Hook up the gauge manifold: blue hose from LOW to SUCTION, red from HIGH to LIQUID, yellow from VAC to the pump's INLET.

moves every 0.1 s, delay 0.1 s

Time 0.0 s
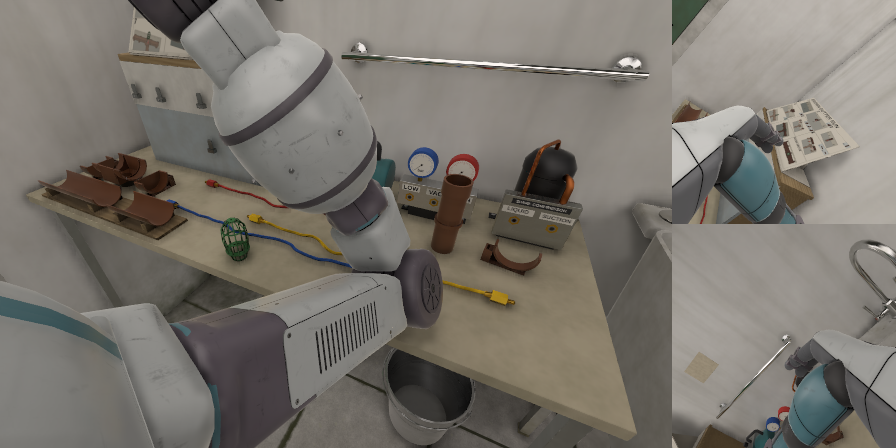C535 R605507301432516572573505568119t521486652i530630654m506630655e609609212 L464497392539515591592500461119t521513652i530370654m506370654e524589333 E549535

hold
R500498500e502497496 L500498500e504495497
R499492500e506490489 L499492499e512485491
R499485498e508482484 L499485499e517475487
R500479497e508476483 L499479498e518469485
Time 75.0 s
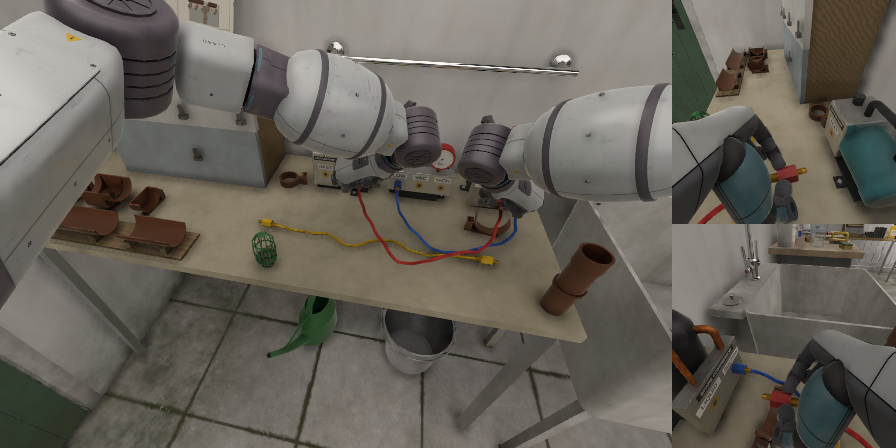C543 R597621392503588548595512471005t522538634i527572634m509556579e623521288 L516618408513589544599488495006t524462634i527428634m509444576e441523346 E516543

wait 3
L500500500t502487494m500500501
hold
hold
R503504514501499500500e493502506
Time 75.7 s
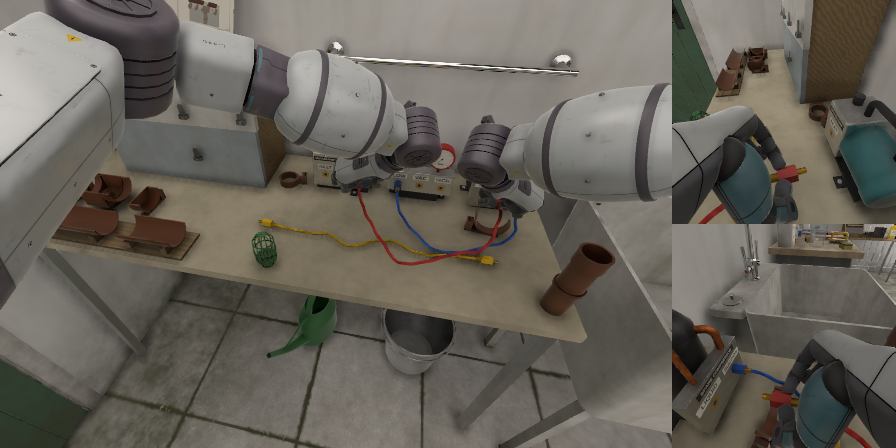C543 R597620392504588548595512471005t522538634i527572634m509556579e623521288 L516618408513589544599488495006t524462634i527428634m509444578e441523346 E516543

R506509528
R506516534
R505523530
R504523522501499499500
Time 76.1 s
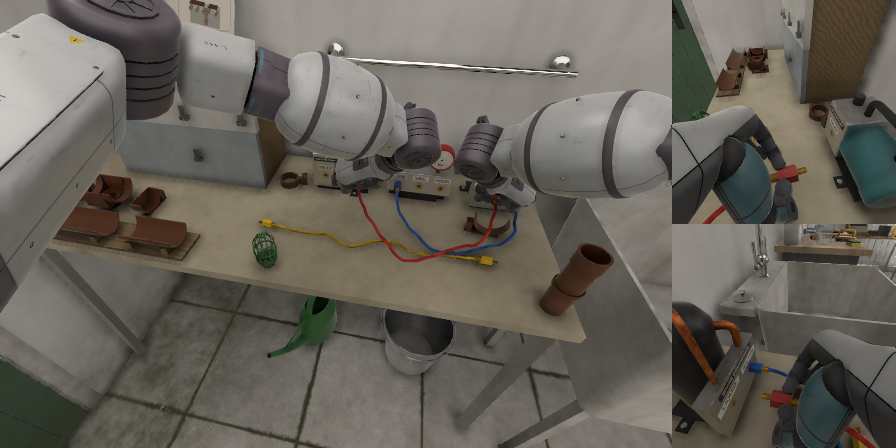C543 R599626403503587548595512472005t522538634i527572634m509556579e618525293 L516619408513589544599488495006t524462634i527428634m509444578e441524346 E516543

R503520512
R501512504 L500499499
R500503501
hold
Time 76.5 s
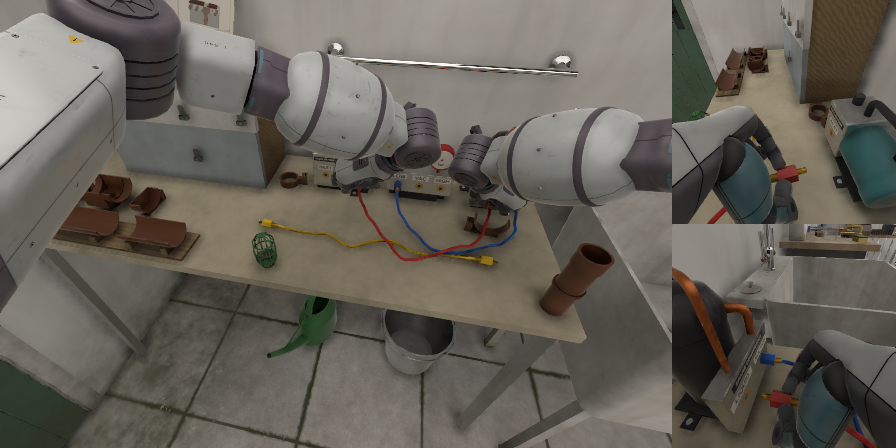C543 R600633408503587549595512472005t522538634i527572634m509556579e614532296 L516618408513589544599488495006t524462634i527428634m509444578e441524346 E516543

hold
R500501500
hold
hold
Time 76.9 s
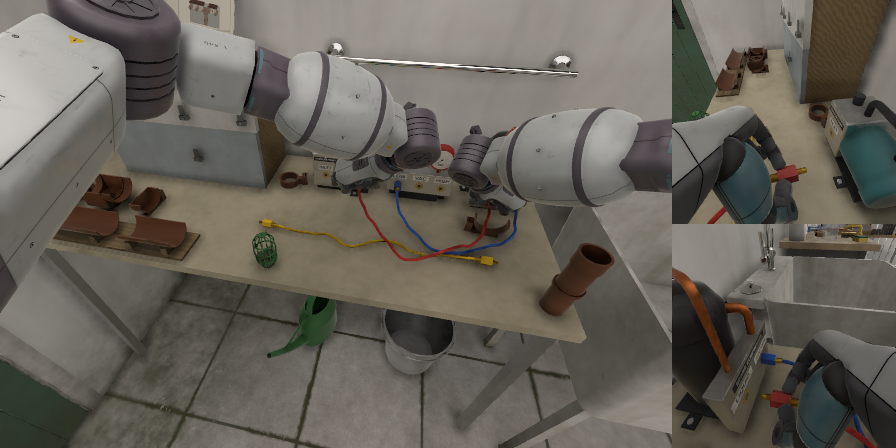C543 R600633408503587549595512473005t522538634i527572634m509556579e614532296 L516618408513589544599488495006t524462634i527428634m509444578e441524346 E516543

R500500500
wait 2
R501505506
R502509512499501501500
R501507513
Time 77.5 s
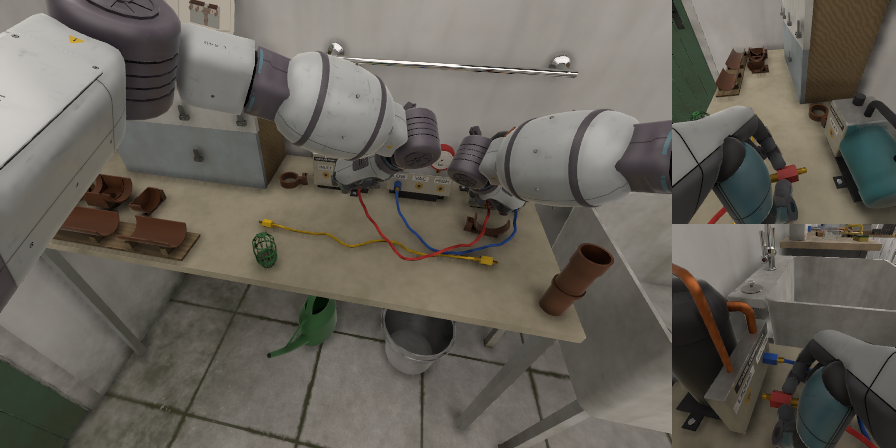C543 R600634409503587549595512473005t522538634i527572634m509556579e613533297 L516618408513589544599488495006t524462634i527428634m509444578e441524346 E516543

R501500511
R501498507
R501498505
R500500503
